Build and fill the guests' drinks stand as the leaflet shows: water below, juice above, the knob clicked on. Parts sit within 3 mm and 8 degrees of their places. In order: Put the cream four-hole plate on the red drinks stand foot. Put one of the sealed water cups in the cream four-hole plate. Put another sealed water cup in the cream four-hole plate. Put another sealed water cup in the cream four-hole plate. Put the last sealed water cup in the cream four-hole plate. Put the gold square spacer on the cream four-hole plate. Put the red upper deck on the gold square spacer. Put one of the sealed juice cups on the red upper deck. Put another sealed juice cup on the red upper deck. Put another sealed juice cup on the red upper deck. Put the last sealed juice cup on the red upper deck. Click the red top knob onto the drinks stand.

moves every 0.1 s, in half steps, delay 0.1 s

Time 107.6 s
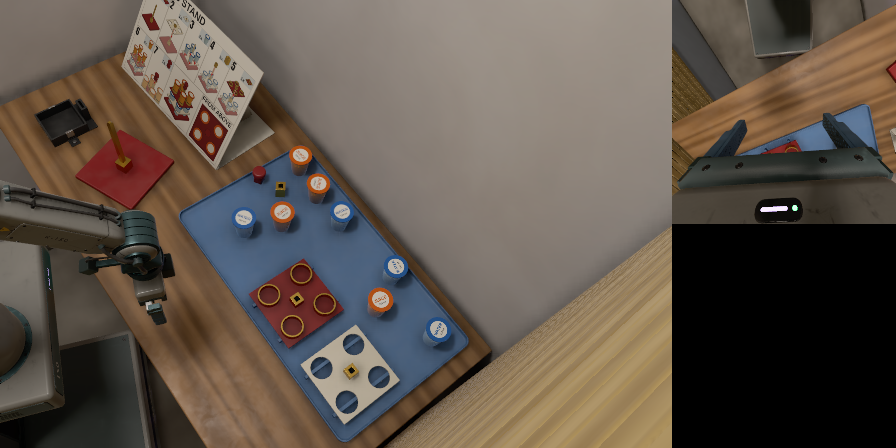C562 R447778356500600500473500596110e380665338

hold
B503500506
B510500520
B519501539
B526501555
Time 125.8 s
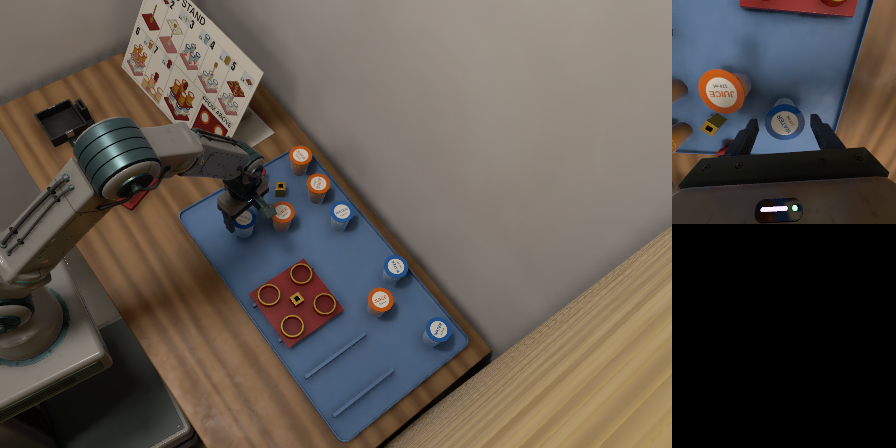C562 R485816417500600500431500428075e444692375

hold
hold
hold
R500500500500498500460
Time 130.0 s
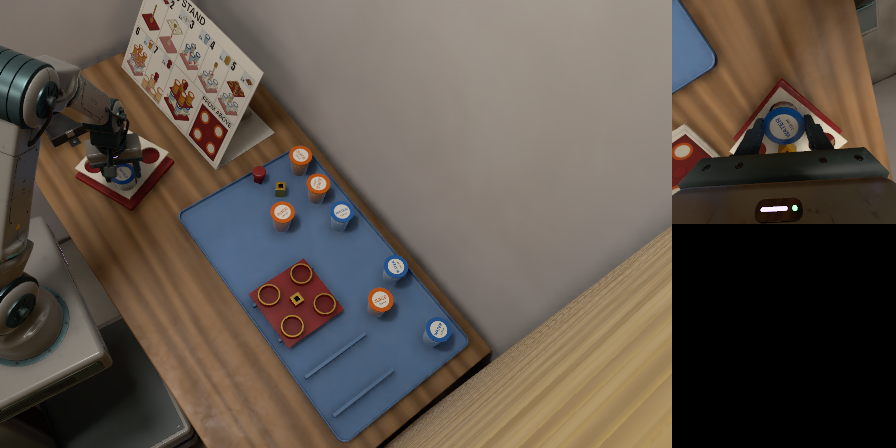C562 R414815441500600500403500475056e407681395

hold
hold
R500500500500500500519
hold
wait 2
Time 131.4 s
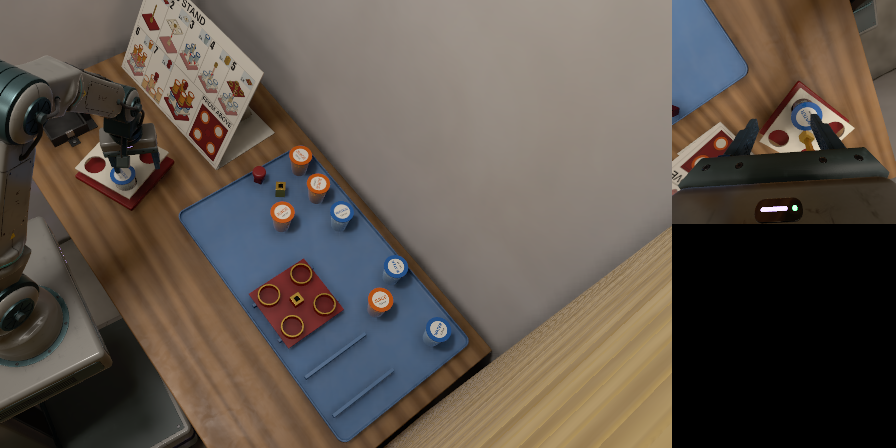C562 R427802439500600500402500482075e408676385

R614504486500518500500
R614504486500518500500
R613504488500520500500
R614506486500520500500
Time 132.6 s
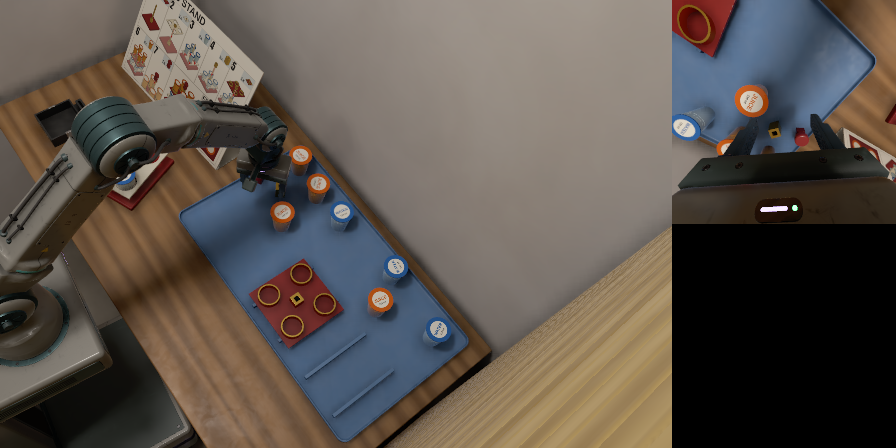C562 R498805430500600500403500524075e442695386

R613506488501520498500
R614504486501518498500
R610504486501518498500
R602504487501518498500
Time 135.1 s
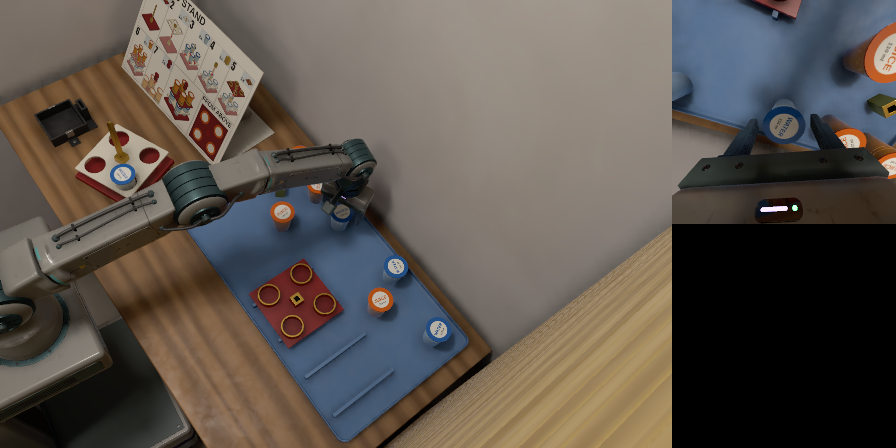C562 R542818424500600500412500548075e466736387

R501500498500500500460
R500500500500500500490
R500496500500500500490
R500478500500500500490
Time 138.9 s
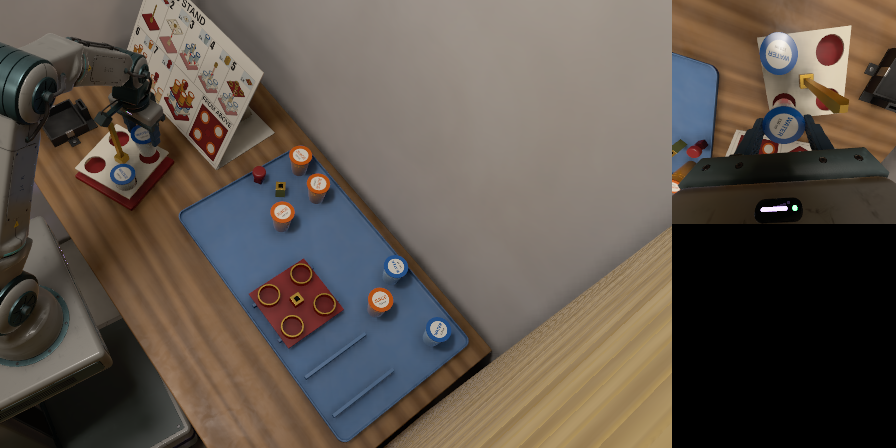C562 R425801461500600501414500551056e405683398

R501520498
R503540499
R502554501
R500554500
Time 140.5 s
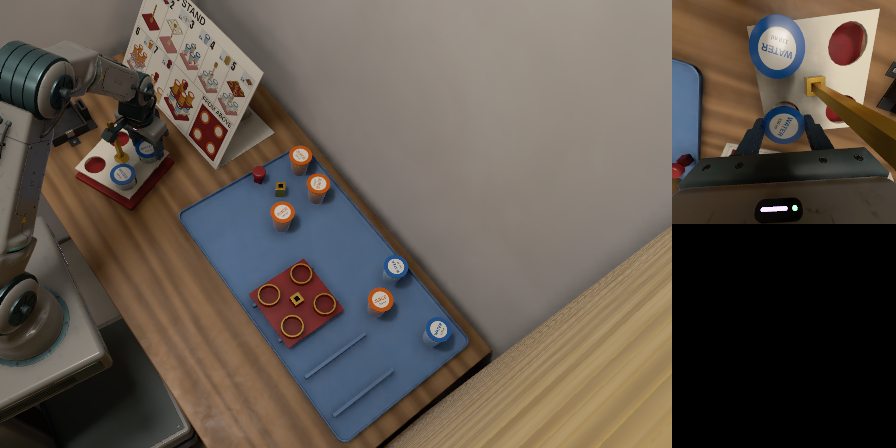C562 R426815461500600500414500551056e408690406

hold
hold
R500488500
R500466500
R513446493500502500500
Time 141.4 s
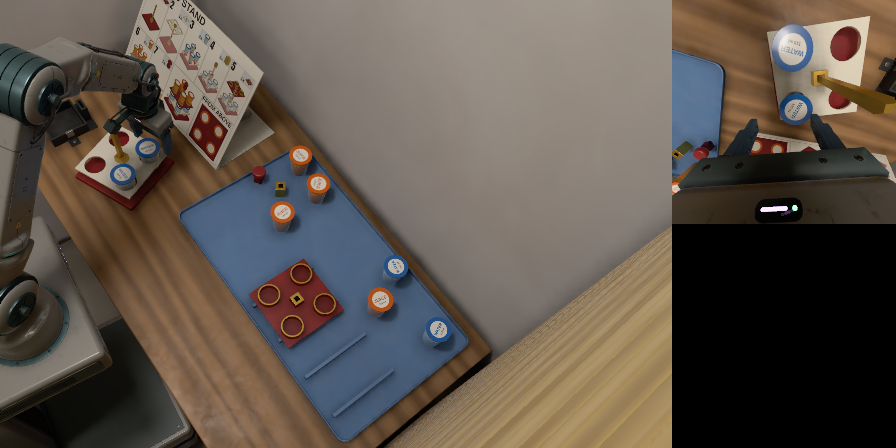C562 R432803458501600502415500553075e408683397

R604502454506516497500e536500479
R603502453506516497500
R603502453505514496500
R603504453505514496500
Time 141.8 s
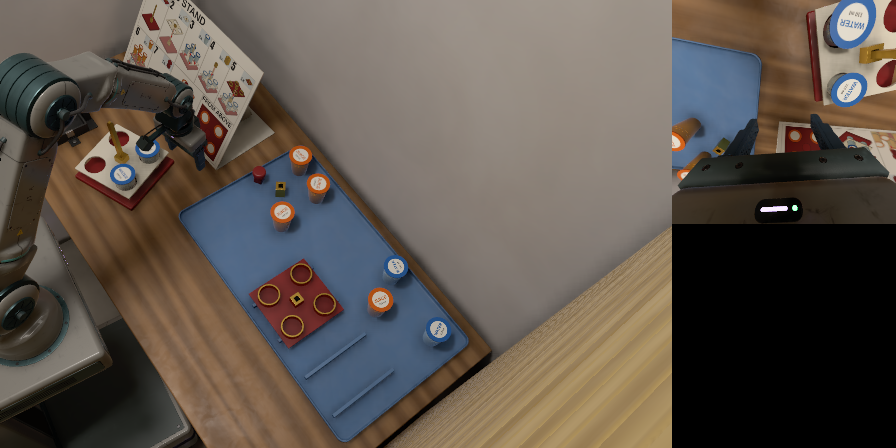C562 R453802448504600506422500562075e415682392

R604504454505516496500
R604504454506516494500
R603504453506514494500
R603502453506514494500
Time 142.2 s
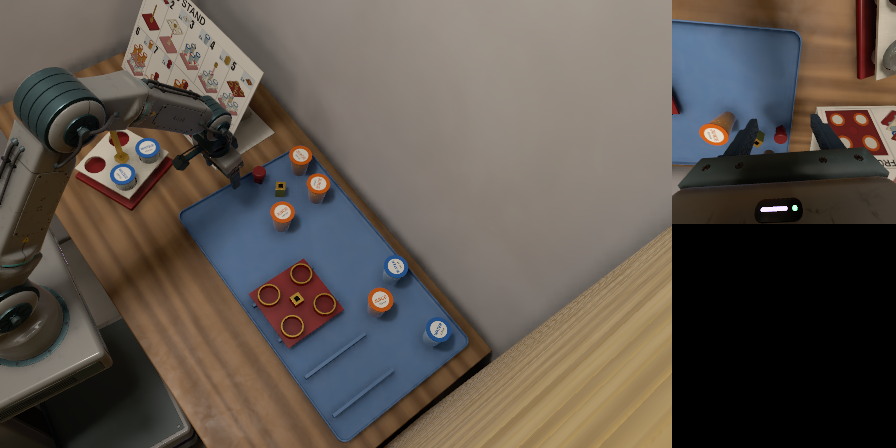C562 R475803438508599508429500571075e424684388

R603504453505516496500
R604504454505516496500
R604502454504514493500
R603502453504514493500
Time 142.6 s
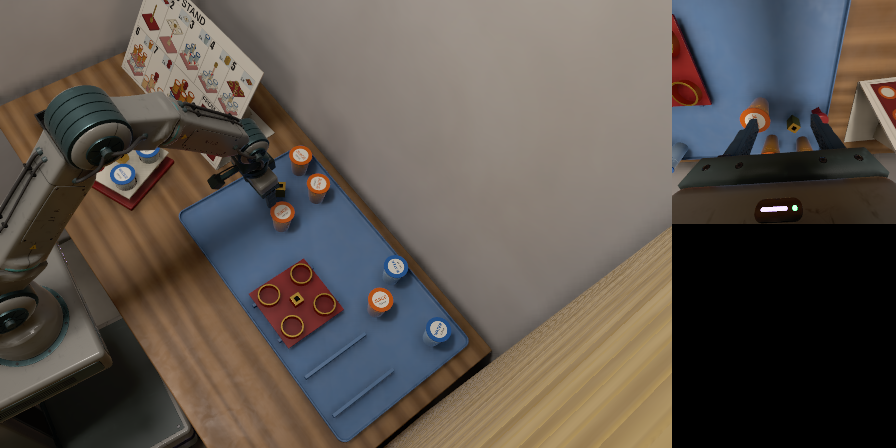C562 R497804428512599511437499578075e434688384

R601504452504516493500
R603504451504516493500
R605502452504514493500
R604502454504514493500
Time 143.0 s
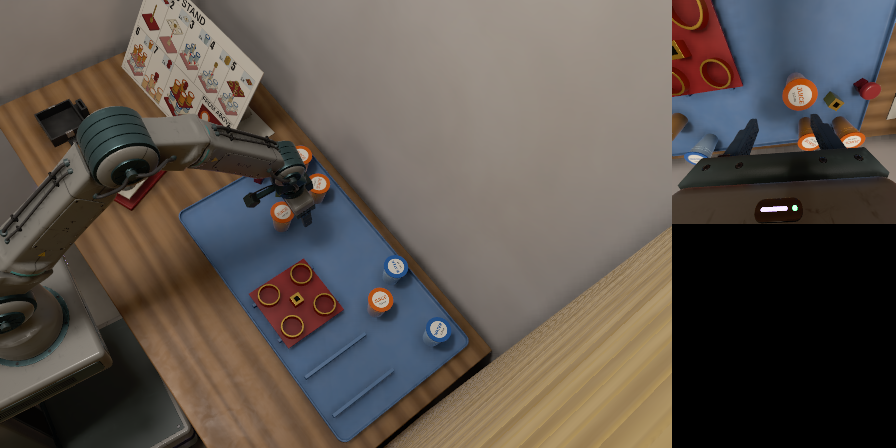C562 R518805417518598511446500584075e444694380

R603502453504516493500
R603504453504516493500
R603502451504514493500
R603504451504514493500
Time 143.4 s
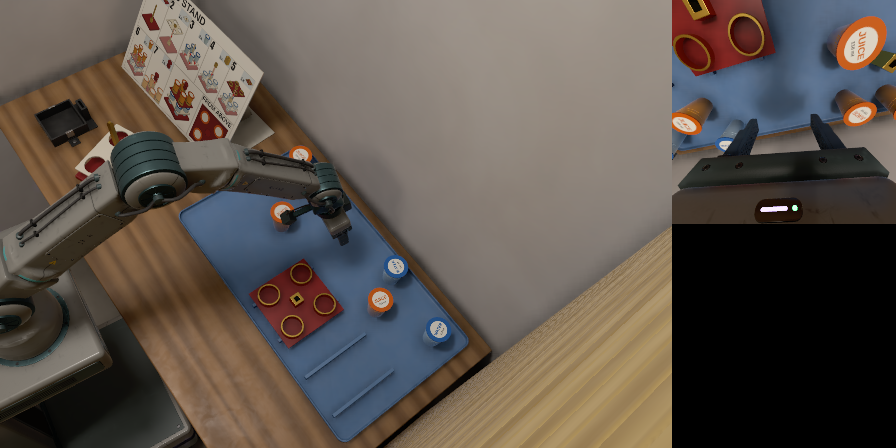C562 R540805407524596512456500590075e454703376

R603502451504516493500
R600502454504516493500
R593502457502514492500
R578502465501510494500
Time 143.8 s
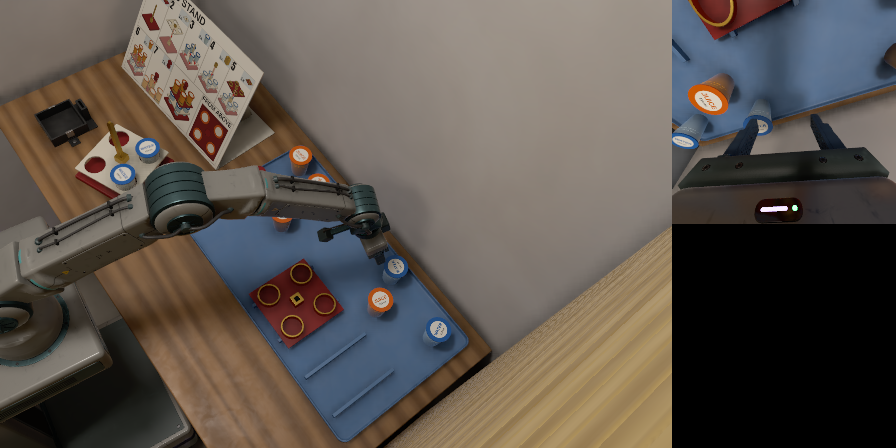C562 R561806397529595511466500594075e464717372

R557502474502508496500
R534502484502506496500
R515500492
hold
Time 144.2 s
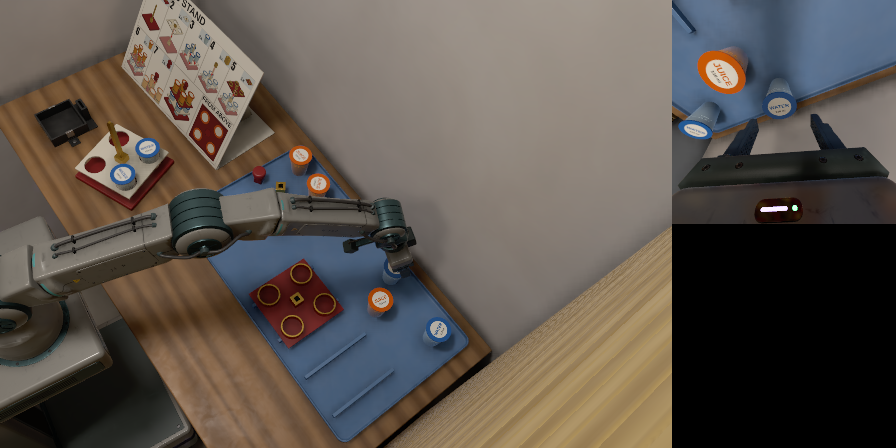C562 R574806391532594510472500596075e471729369

hold
hold
hold
R501516498
R500532496
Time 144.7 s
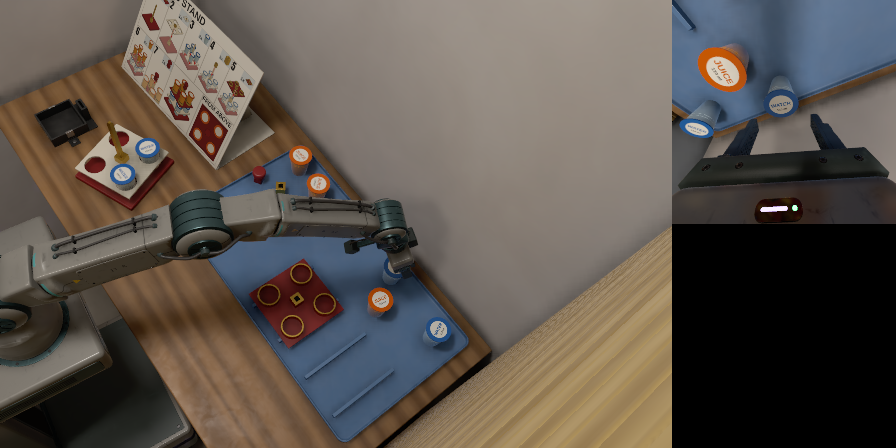C562 R574806391533594510472500596075e471729369

R500542496
R501540498
R500538500
R500528500
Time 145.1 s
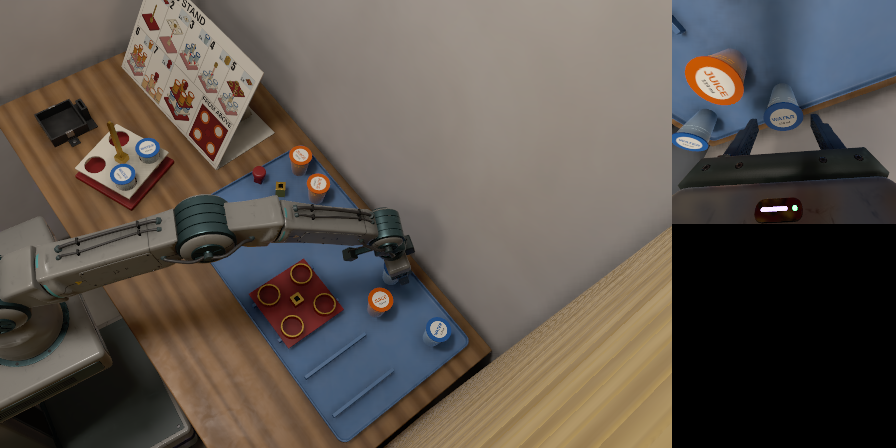C562 R574815390533594510472500596075e472733369

R500514500
hold
R500500500
hold
R500498500500500500460
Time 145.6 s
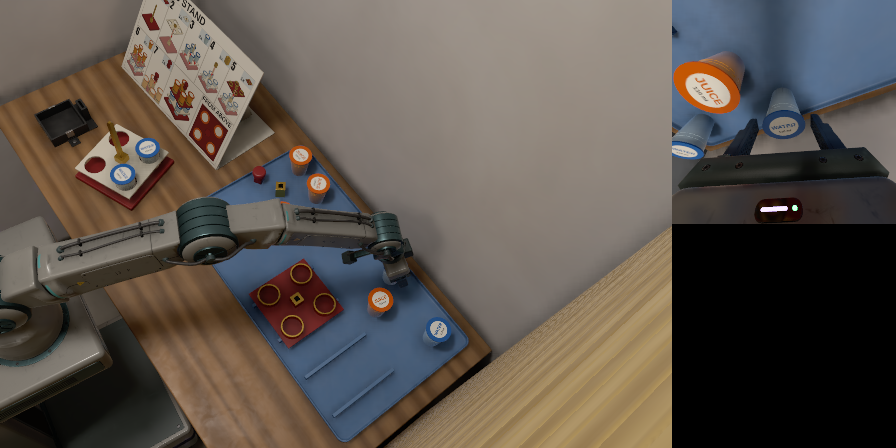C562 R574818390533594510472500596075e472735369

R500500500500500500460
R500500500500500500460
R500500500500500500490
R500496500500500500490
R498478499500500500490
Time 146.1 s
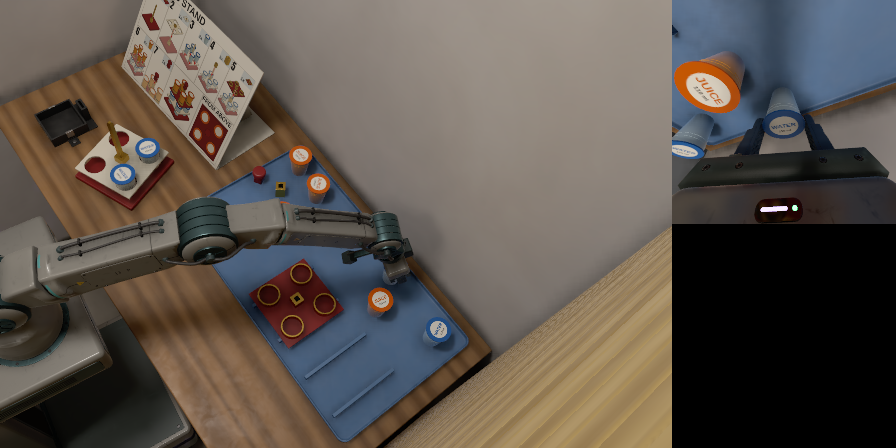C562 R574817390533594510472500596056e472735369

R493456501
R470440504
R443438508
R416450512
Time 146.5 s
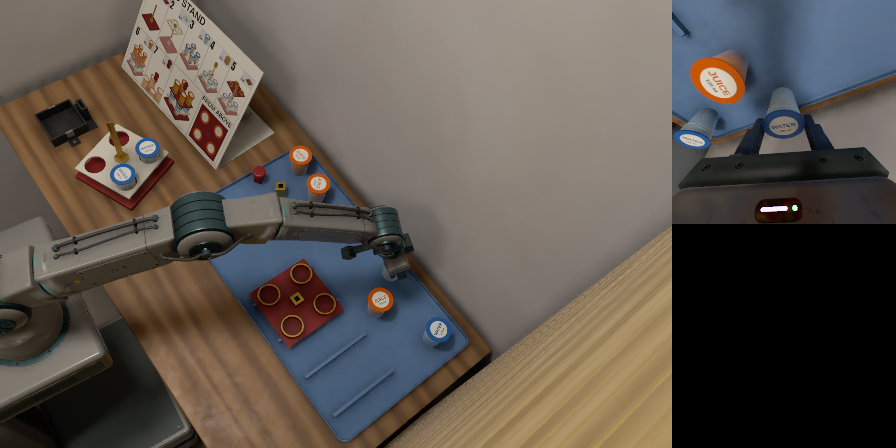C562 R572810390533594510472500596056e470728369

R398468513
R389480515499500502500
R390480514
R390480514
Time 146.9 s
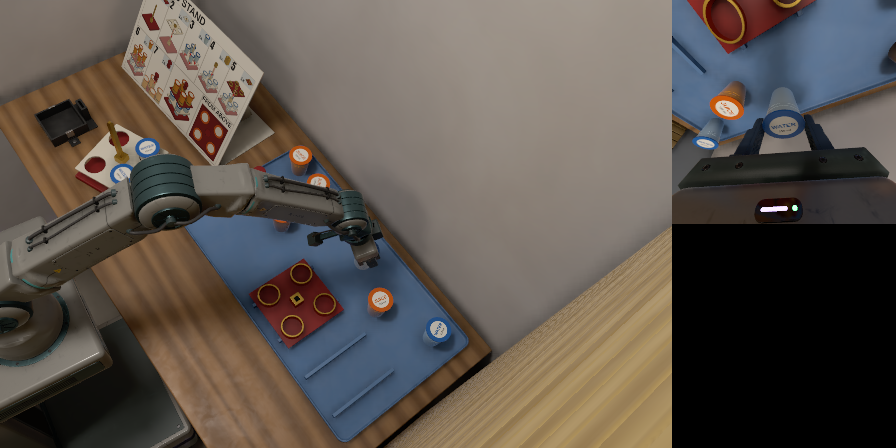C562 R552802393533594510472500596056e457705371

R390482514
R390482514
R391482516499502502500
R391482516
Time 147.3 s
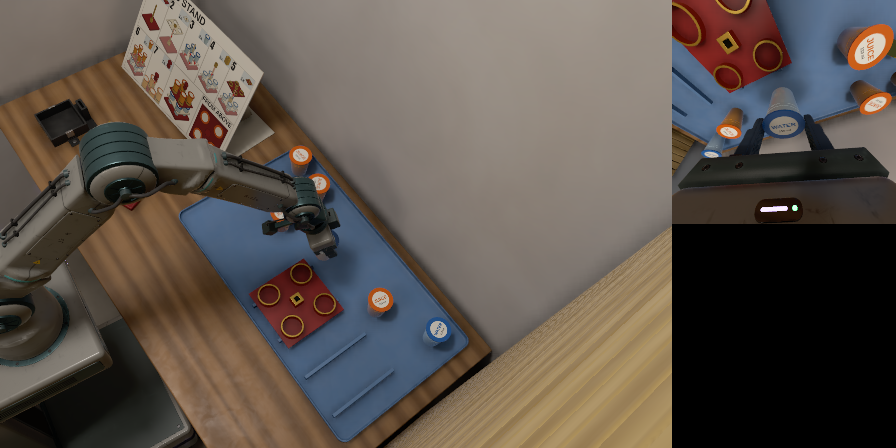C562 R530798396533594510472500596056e442689372

R392482515
R390480514
R390480514
R392482515
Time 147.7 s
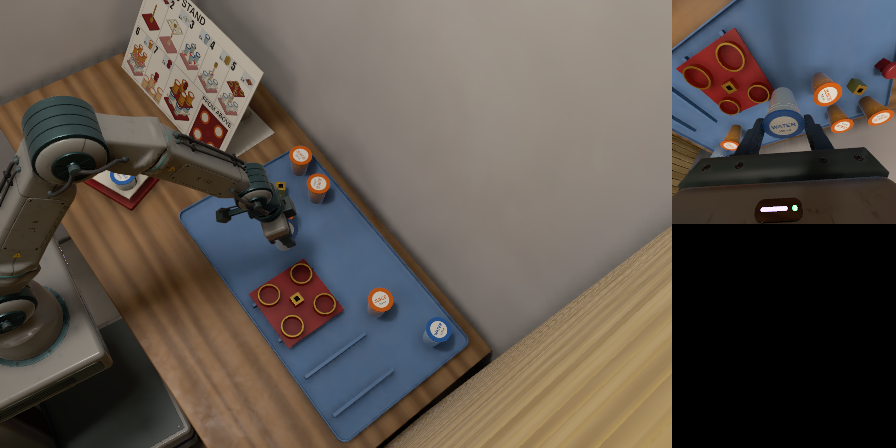C562 R507795400533594509473500596056e426679373

R392482515
R392480515
R392480515
R392482515
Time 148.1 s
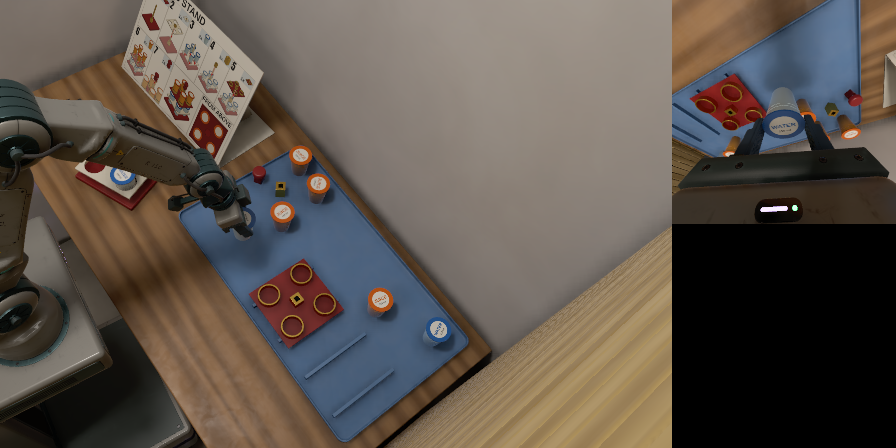C562 R484791403533594509473500596056e409671372

R392482515
R392482519500502500500
R393480522
R394480527
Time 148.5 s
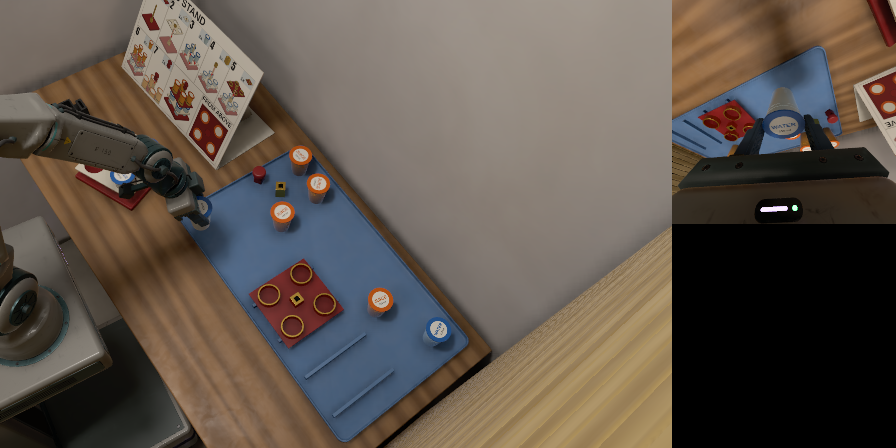C562 R461787407533594509473500596056e394667365

R397480531
R398482538
R399482543
R403482550
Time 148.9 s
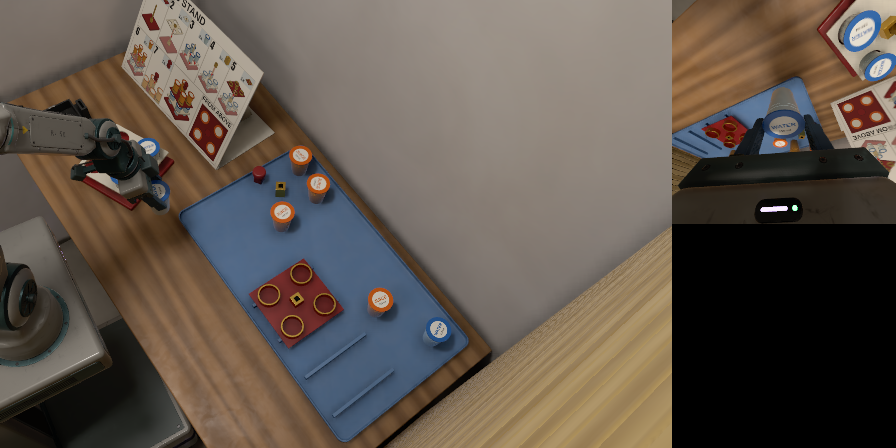C562 R439783414533594509474500596056e388665356

R408480557499502502500
R412482566
R417482574
R422484578
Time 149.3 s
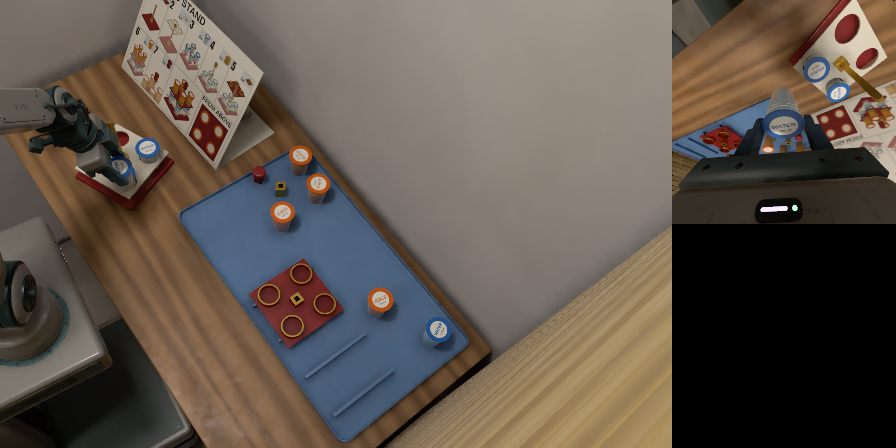C562 R420779426533594508475500597056e385665357

R427486581
R429494582e469514563
R432508579
R444542563
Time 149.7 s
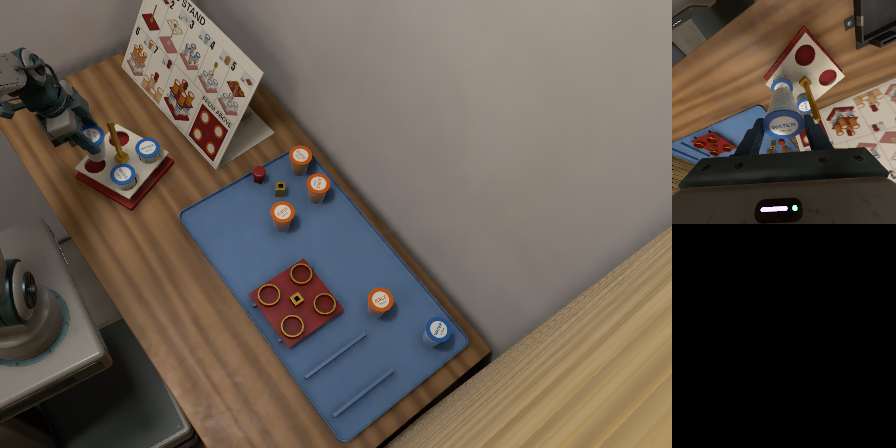C562 R404776443533594508475501597056e380667369

R463576544
R481594522
R494590506
R501570498
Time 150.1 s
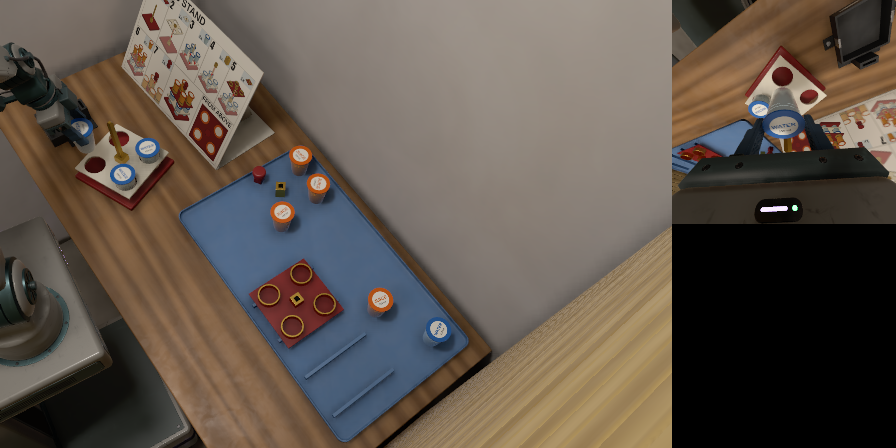C562 R396790453533594508475501597056e373673385

R502546496
R501524498
hold
R500500500
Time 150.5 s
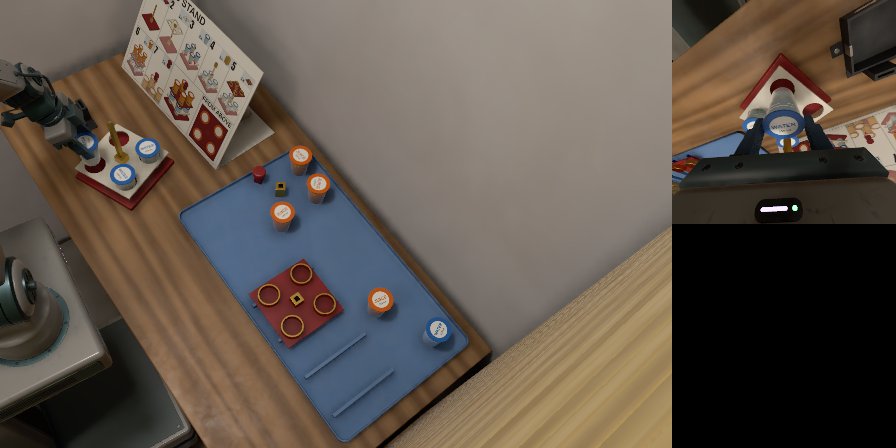C562 R396801453533594508475500597056e371677392

hold
hold
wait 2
R500518500
R502538501
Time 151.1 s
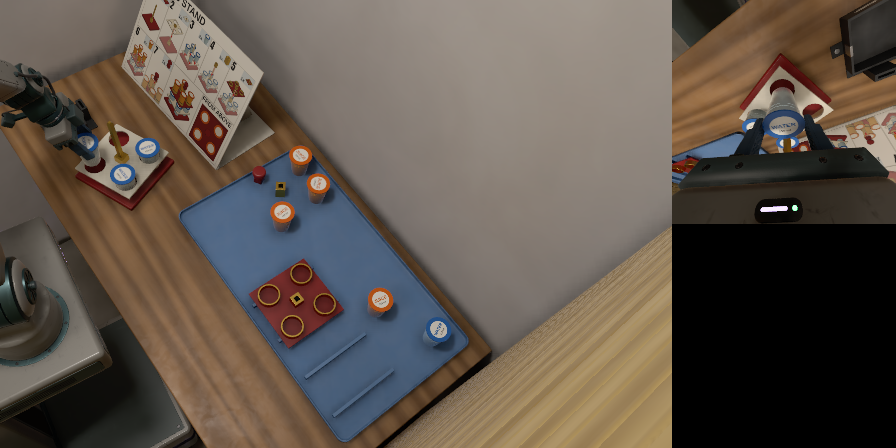C562 R396801453533594508475500597056e371677393

R502552501
R500552500
R499542497
R499530497
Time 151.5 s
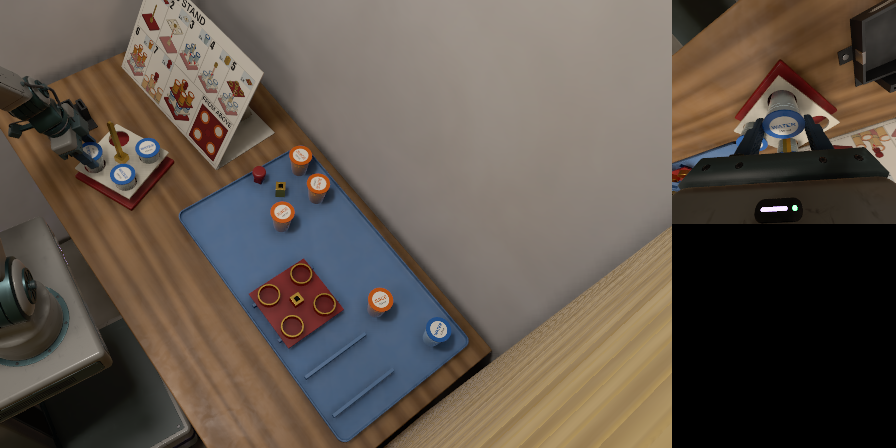C562 R396812453533594508475500597056e368682400

hold
R500504500
R500500500
hold
hold
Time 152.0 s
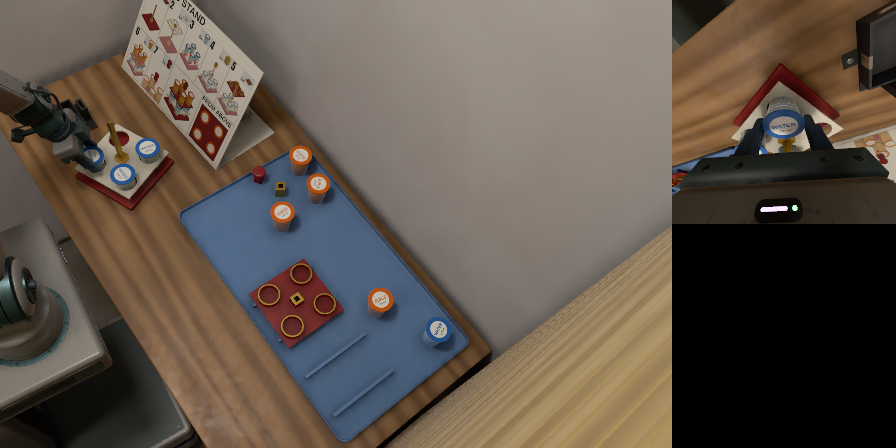C562 R396815453533594508475500597056e366684402

R500500500500502500519
hold
R500500500500500500500
R501500498
R501488498
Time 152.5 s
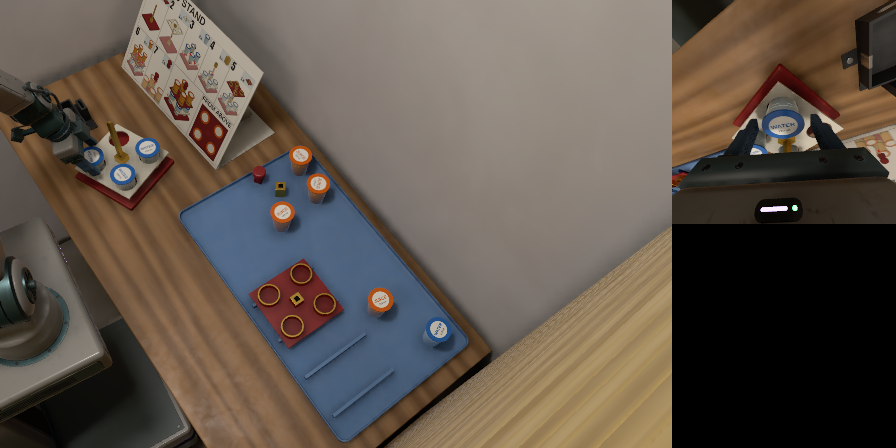C562 R396815453533594508475500597075e366684402

R500466500
R500438500
R500414500
R503398499
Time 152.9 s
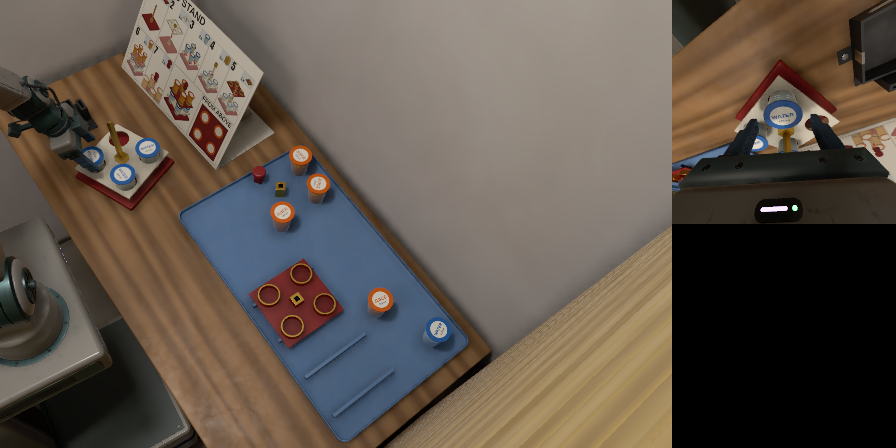C562 R396808453533594508475500597075e368681398

R505390498
R518394492
R540404481501502498500
R566428470502502496500
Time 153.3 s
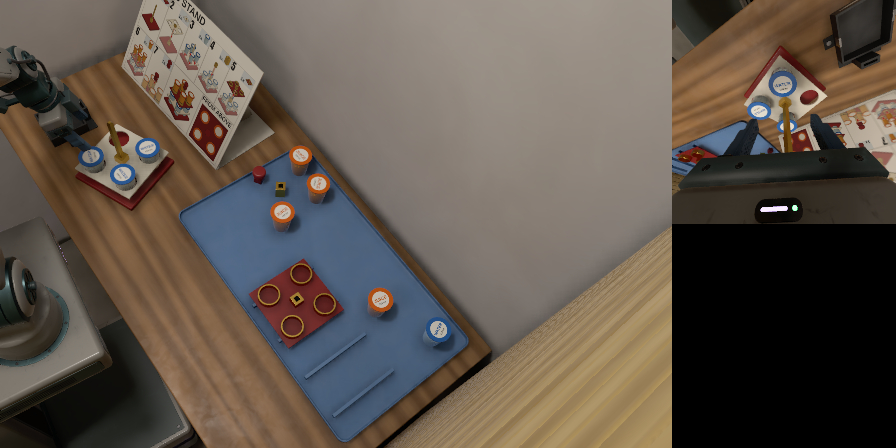C562 R397786452533594509475500597075e375671382

R586460458500504496500
R598486453500504496500
R603500451500504496500
R604506449501504494500
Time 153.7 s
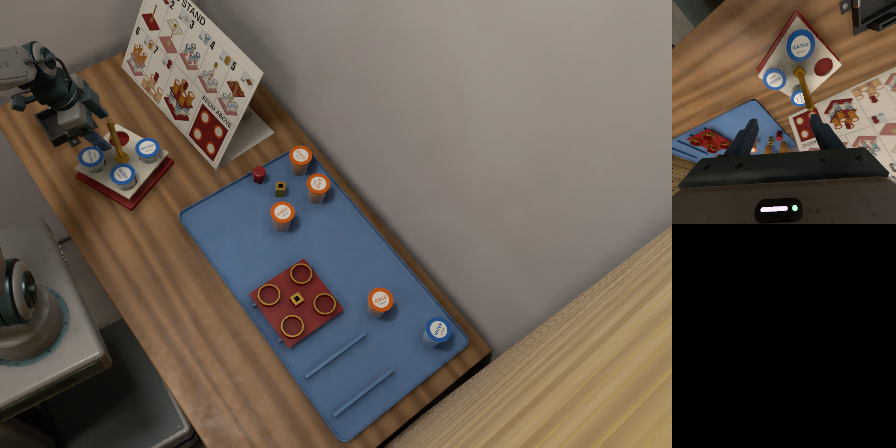C562 R414776444535593509477500597075e381667370

R602506450501504494500
R602506450
R602506450500504496500
R602506450501504494500
